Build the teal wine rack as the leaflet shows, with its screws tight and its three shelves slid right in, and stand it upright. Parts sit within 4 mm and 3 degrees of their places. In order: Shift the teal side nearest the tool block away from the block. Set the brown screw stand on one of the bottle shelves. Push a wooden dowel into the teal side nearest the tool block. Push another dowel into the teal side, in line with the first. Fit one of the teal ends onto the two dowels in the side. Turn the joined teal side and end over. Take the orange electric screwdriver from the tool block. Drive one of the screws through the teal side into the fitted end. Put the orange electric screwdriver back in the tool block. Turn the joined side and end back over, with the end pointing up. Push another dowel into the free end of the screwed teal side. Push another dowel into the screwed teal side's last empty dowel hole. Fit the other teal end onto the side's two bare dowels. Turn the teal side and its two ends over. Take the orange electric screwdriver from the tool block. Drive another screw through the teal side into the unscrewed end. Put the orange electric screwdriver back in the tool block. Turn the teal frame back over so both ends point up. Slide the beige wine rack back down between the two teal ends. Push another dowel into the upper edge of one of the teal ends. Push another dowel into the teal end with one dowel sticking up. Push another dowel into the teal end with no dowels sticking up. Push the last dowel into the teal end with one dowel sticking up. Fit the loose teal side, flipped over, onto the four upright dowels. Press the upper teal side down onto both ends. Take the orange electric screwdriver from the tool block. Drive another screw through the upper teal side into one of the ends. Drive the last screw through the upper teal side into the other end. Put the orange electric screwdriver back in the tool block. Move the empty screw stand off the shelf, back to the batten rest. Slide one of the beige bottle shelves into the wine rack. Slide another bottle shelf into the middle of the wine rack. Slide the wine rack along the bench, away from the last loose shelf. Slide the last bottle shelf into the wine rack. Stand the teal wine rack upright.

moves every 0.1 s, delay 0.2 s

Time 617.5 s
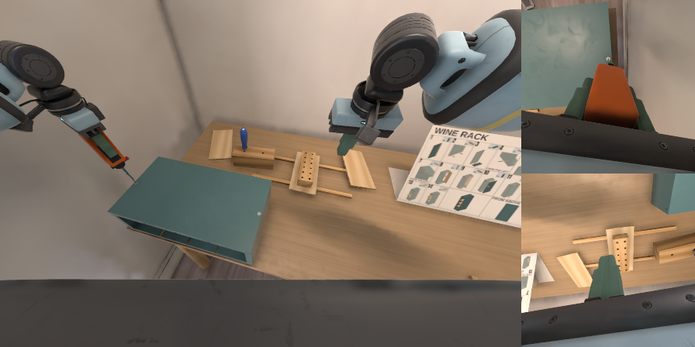C550 R551573326503598517402500518000e617533283 L394585338500600500416500555042e368540266 E500550

hold
hold
L499508501
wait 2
L499507500
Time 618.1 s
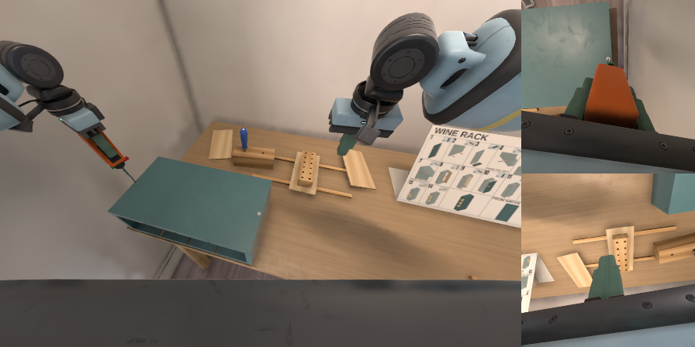C550 R551573326503598517402500518000e617533283 L394585338500600500416500554042e368540266 E500550

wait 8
L499508501
hold
hold
L498507500
hold
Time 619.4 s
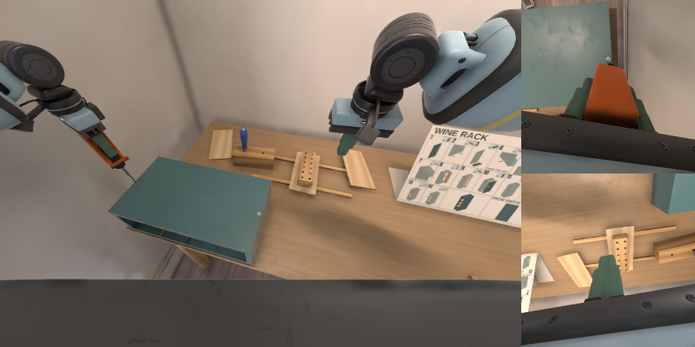C550 R551573326503598517402500518000e617533283 L394585338500600500416500555042e368540266 E500550

hold
hold
L499500500
L499492500500504501500
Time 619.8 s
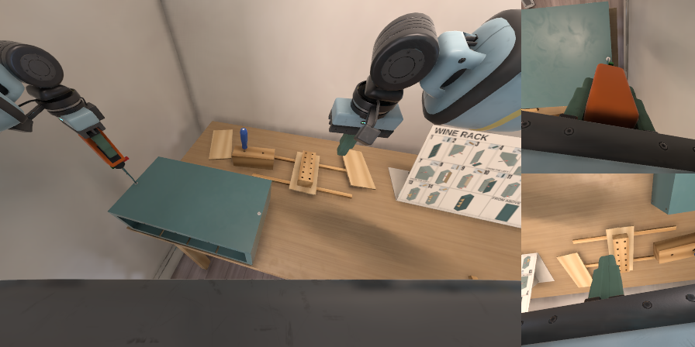C550 R551573326503598517402500518000e617533283 L394585338500600500416500555042e368540266 E500550

L500476500500503501500
L500459499501502501500
L501456498501501502500
L502474498
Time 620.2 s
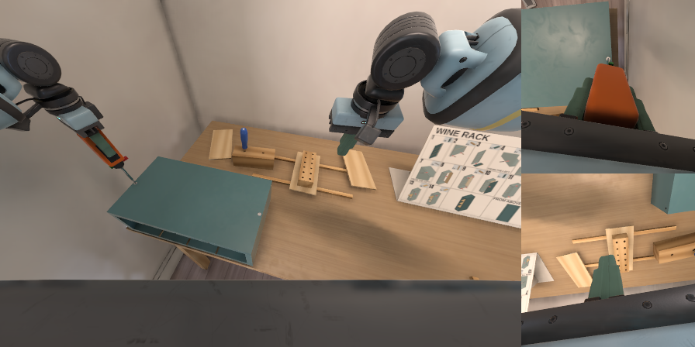C550 R551572325503599517402500518000e618532282 L395581337502600499416502555042e369538265 E500550

L500491501
hold
hold
hold
